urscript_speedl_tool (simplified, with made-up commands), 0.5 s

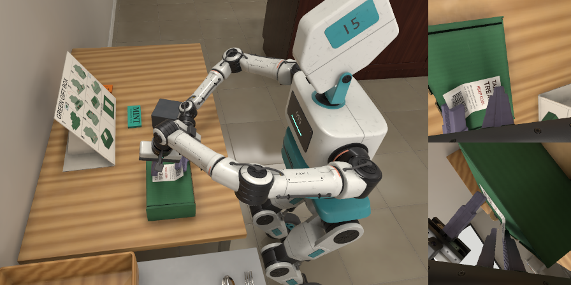R -81 918 785, -5 18 -98, 68 73 10, 14. L -171 928 770, -24 95 21, -97 -21 -14, 0. Base. Camera 1018, 3 71 70, 100 -4 0

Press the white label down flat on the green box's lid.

right: speedl(in_tool([-0.003, -0.003, -0.062, 0.00, 0.00, 0.00]), a=5)
right: rq_move(226)
left: speedl(in_tool([0.001, 0.000, 0.002, 0.00, 0.00, 0.00]), a=5)
left: rq_move(255)
set_base([0.000, 0.000, 0.000])
